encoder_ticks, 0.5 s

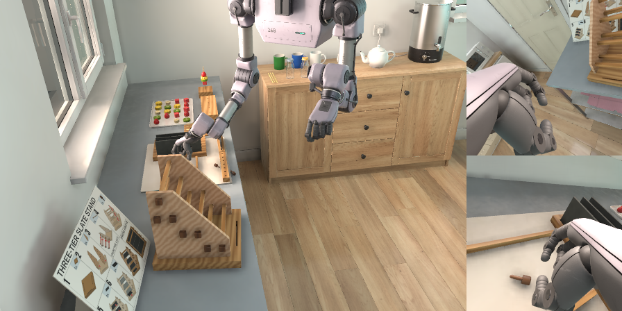R joints -15 5 78 -36 -61 121, 317 -410 65, 26 2 -96, -12 -99 -5, 11, tips 16 28 108, 22 64 110, 5 43 74, -11 40 66, -27 38 59. L joints -6 1 139 -1 -92 -1, 401 276 377, 7 2 -100, -100 0 -7, 11, tips 15 -28 108, 22 -65 109, 5 -44 74, -11 -40 66, -27 -38 59. Torso joints 678. Base. Camera 1611 793 1083, -71 -50 -50, -55 83 -6
1881,2106,2941,1638,1359,3424,11,16,28,108,22,64,110,5,43,74,-11,40,66,-27,38,59,1984,2054,3625,2042,1002,2041,11,15,-28,108,22,-65,109,5,-44,74,-11,-40,66,-27,-38,59,678,0,0,2048

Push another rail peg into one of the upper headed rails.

1959,2091,2752,1585,1422,3547,11,16,28,108,22,65,110,5,43,74,-11,40,66,-27,38,59,1984,2053,3625,2041,1003,2040,10,15,-28,108,22,-64,109,5,-44,74,-11,-40,65,-27,-37,58,678,0,0,2048
